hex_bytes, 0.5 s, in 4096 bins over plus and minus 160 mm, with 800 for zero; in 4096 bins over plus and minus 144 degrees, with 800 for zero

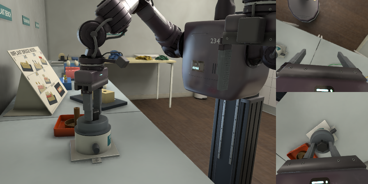R -118 204 611, 0 100 0, -25 0 -97, 46. L 196 80 380, 0 100 0, 58 0 -81, 110. Base. Camera 310, 1 23 97, 100 -2 0

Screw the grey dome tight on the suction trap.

7FC7F87F97FA7FE7F6F19800800800800800800000800800800
